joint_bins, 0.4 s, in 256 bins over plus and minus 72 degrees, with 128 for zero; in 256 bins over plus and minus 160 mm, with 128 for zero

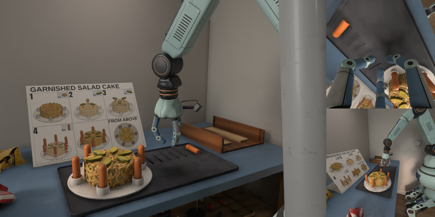R joints -13 20 115 -17 34 -86, 430 72 101, 9 -11 -99, -39 91 -14, 31, tips 0 -24 147, 20 12 146, -20 11 146. Torso joints 270. Base. Camera -219 473 352, 85 -49 -19, -49 -87 1

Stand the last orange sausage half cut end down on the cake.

147 158 76 151 187 82 55 128 128 128 128 128 128 128 128 128 128 128 128 128
